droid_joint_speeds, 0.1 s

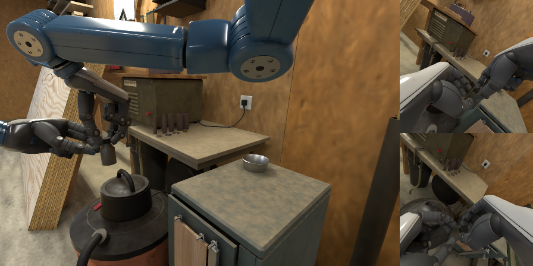R joints 58 8 -89 102 27 -115 120, 590 101 173, 0 0 -100, 82 -57 0, 16, tips 22 44 177, 34 82 178, 8 80 177, -15 61 79, -31 59 72. L joints 11 57 -52 109 137 0 -18, 585 142 144, 7 -91 -42, -100 -7 -1, 19, tips 20 -49 174, 34 -93 178, 8 -84 174, -14 -60 81, -31 -59 74. Torso joints 399. Camera 53 -195 345, 96 5 -26, 6 -100 3

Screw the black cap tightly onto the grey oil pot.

[0.16, 0.33, -0.16, 0.31, 0.03, 0.78, -0.59, 0.99, 0.001, 0.008, -0.010, 0.003, -0.007, -0.010, 0.000, 0.000, 0.000, 0.000, 0.000, 0.000, 0.000, 0.000, 0.000, -0.09, -0.23, 0.36, -0.36, 0.07, -0.81, -0.10, 0.68, 0.004, 0.051, 0.003, 0.000, -0.033, 0.000, 0.000, -0.049, 0.002, 0.000, 0.000, 0.000, 0.009, 0.023, 0.034, 0.006]
